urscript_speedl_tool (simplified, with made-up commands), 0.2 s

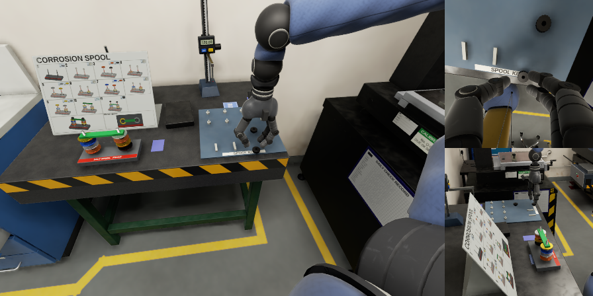R 111 467 523, -1 100 0, 98 1 22, 32, tips 0 -28 176, 15 26 178, -15 26 178. Base. Camera 530, 0 69 72, 100 0 0

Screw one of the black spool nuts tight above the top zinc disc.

speedl(in_tool([-0.005, 0.022, 0.024, 0.00, 0.00, -0.06]), a=5)
rq_move(201)
set_thumb([0.000, 0.000, 0.000])
set_index([0.000, 0.000, 0.000])
set_middle([0.000, 0.000, 0.000])
set_base([0.000, 0.000, 0.00])
